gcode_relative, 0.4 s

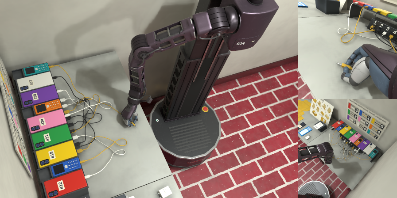R 170 -488 -2, 38 19 -90, 44 -90 0, 0, tips 15 30 90, 16 47 92, 5 36 62, -8 34 55, -18 33 50. Base. Camera 850 -816 1450, -47 26 -84, 31 94 12

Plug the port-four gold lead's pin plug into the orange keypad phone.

G91 G1 X0.1 Y0.1 Z3.4 A0.0 B0.0 C0.0 S0.3
M100 (thumb) 0.5 -1.1 0.8
M100 (index) 0.2 1.0 0.3
M100 (middle) 0.0 0.1 -2.7
M100 (ring) 0.0 0.0 -2.4
M100 (little) 1.0 0.0 -2.1
